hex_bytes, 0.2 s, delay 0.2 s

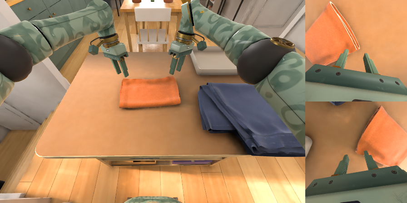R 104 351 449, -15 97 -20, -66 -25 -71, 46. L -137 353 433, 17 97 -18, -73 24 64, 47. Base. Head 0 53. Camera 405, 0 80 61, 100 0 0

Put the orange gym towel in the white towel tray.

80586072E8008008009408057A572D800800800933800800800800800
